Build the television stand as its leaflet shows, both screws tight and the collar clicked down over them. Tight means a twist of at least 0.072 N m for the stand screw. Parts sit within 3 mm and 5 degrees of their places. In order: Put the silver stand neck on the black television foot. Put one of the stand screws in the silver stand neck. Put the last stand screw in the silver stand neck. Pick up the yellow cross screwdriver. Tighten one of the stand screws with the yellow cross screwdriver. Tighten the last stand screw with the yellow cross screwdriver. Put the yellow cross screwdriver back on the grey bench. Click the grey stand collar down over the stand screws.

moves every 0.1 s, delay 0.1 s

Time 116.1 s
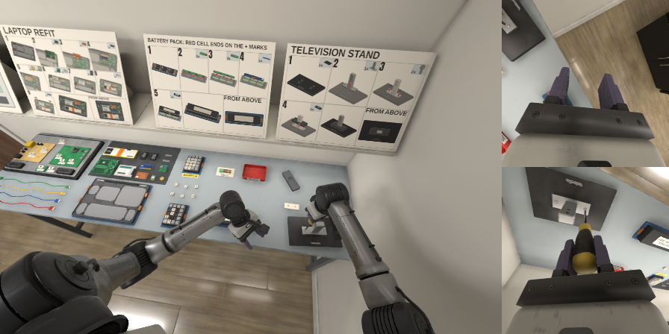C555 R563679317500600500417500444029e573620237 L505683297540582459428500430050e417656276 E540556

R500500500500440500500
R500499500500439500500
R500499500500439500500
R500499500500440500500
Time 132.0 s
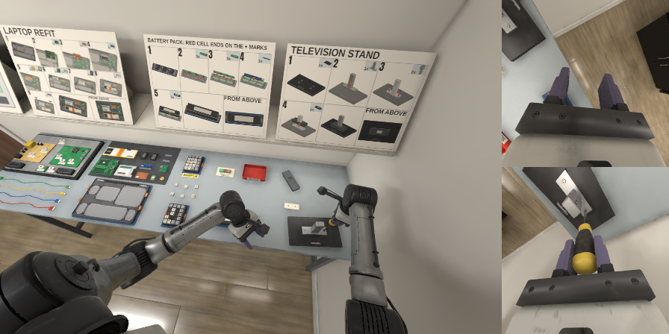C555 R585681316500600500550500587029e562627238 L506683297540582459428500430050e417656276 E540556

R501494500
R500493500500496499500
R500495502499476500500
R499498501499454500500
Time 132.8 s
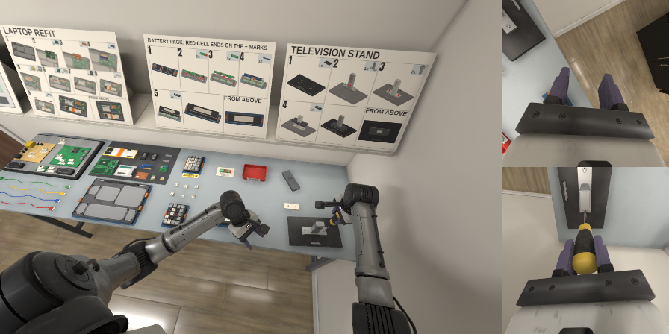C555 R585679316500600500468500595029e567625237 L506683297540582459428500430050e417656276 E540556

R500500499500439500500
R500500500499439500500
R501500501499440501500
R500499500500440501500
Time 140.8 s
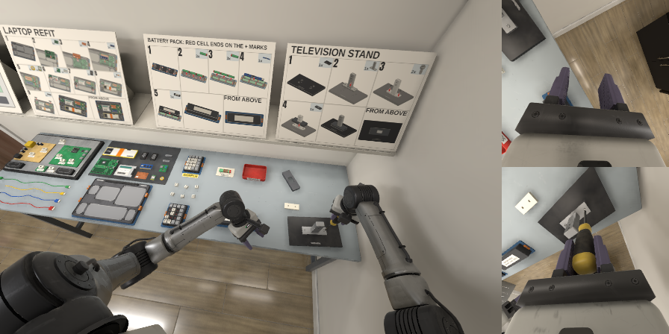C555 R585679316500600500587500450029e580614236 L506683297540582459428500430050e417656276 E540556

R500506500
R500506500500504500500
R500504500500523500500
R500502500500545499500e497502502
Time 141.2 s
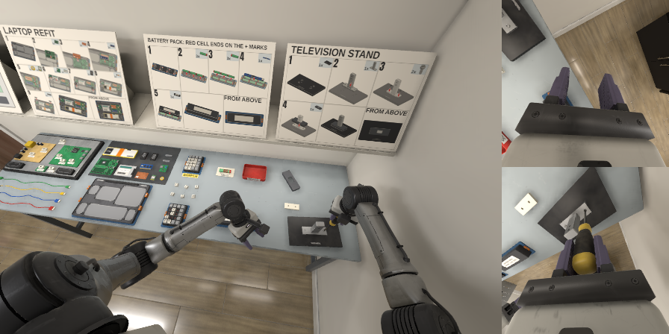C555 R585681316500600500584500446029e578615237 L506683297540582459428500430050e417656276 E540556

R500502500500558499500
R500502500500561499500
R500502501500561499500
R500502501500561499500
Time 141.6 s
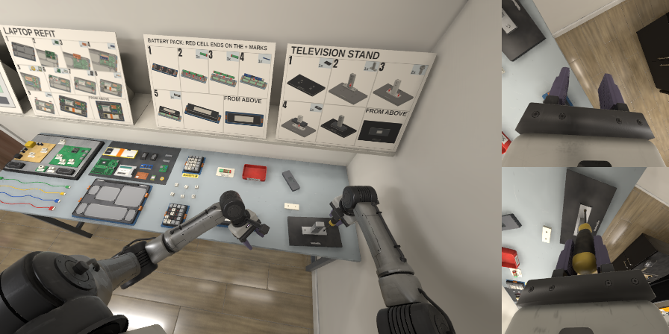C555 R584681316500600499521499402029e576617237 L506684297540582459428500430050e417657276 E540556

R501502499501561500500
R500502500501561499500
R500502499501561499500
R500502501500561499500e495504499
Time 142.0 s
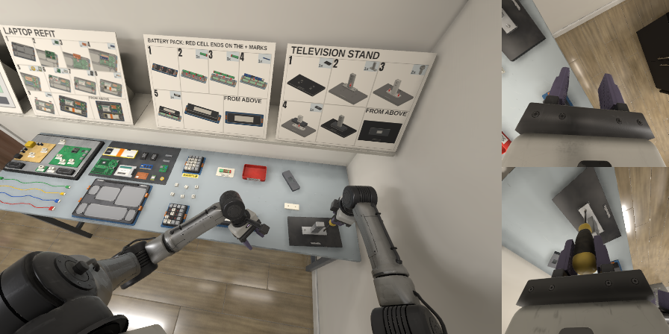C555 R584681316500600499449499414029e575619237 L506684297540582459428500430050e417656276 E540556

R501502499501562500500
R500502500501561499500
R500502500501561499500
R500502501500561499500
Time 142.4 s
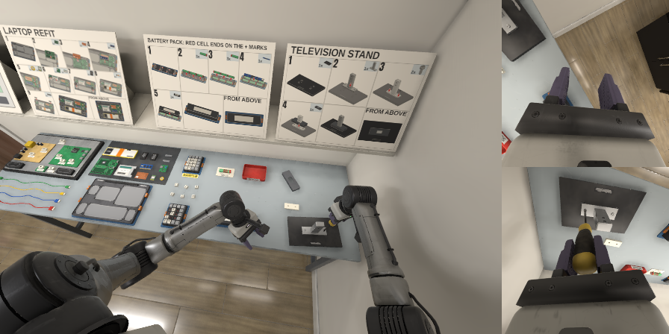C555 R584681316500600499400500493029e572621237 L506683297540582459428500430050e417656276 E540556

R502502500501562500500
R500502500501561499500
R501502500501561499500
R501502500501561499500e495505501
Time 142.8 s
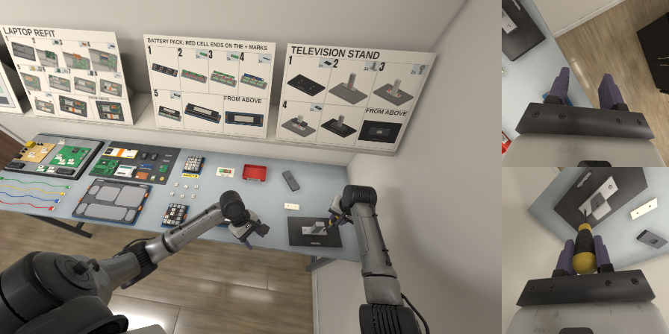C555 R584681316500600499430501571029e568624237 L506683297540582459428500430050e417656276 E540556

R501502500501562499500
R501502500501561499500
R501502499501561499500
R501501499501557499500
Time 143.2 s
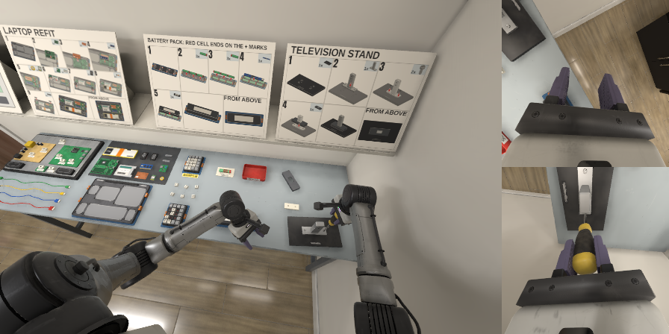C555 R584681316500600499497501600029e566625238 L506683297540582459428500430050e417656276 E540556

R501499499501538499500
R502496500500516500500
R502494501
R500493501500496499500
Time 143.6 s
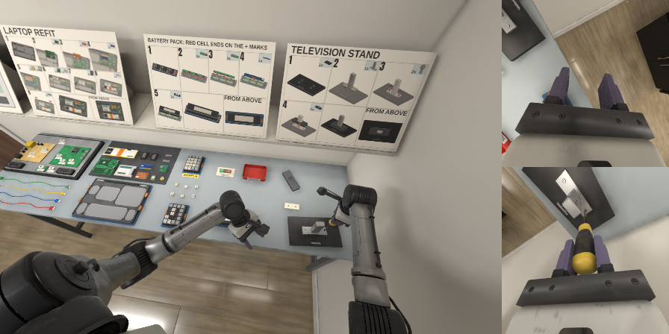C555 R585680316500600500550500587029e564626238 L505683297540582459428500430050e417656276 E540556

R498496500500476499500
R499498499500454500500
R502499500500443501500
R502499501500441501500e512492500
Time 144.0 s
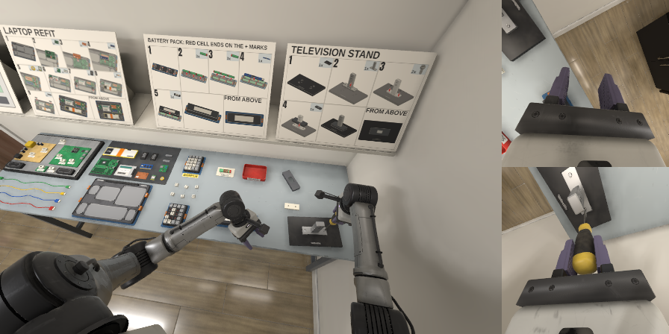C555 R584679316501600500519500598029e566626237 L505683297540582459428500430050e417656276 E540556

R499500501499440500500
R499500500499440500500
R499499500500439500500
R501500500500440501500
